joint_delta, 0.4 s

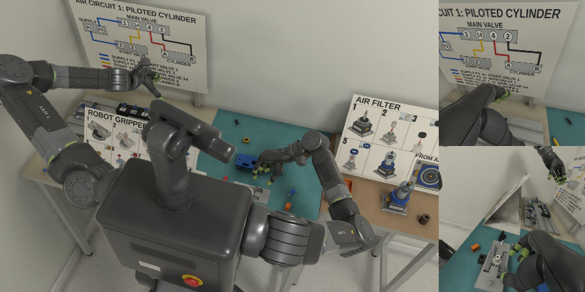R joints 36 37 -38 92 97 -86 -41, 372 -126 115, -38 18 -91, 14 98 13, 21, tips 15 23 126, 15 73 127, 6 44 82, -10 40 66, -22 39 60. L joints -41 124 21 111 49 -24 125, 532 302 271, 29 -51 -81, -86 -50 0, 96, tips 15 12 123, 21 -106 124, 4 -106 125, -13 -107 122, -28 -104 102. Torso joints 379. Base. Camera -355 -198 1159, 61 19 -77, 30 -95 0

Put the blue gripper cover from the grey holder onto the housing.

R500500500500500500500575t501466498i508532498m501561544r500500500l500500500 B500500500
